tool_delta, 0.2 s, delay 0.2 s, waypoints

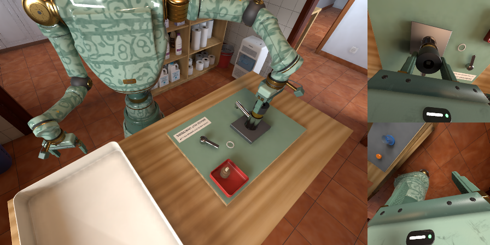R -509 718 386, 0 100 0, -99 0 -17, 110. L 343 505 499, -1 100 1, -80 0 -59, 55. Base. Camera 1505, 2 78 63, 100 -3 0

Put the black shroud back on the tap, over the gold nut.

R500500499 L500500511500499502490
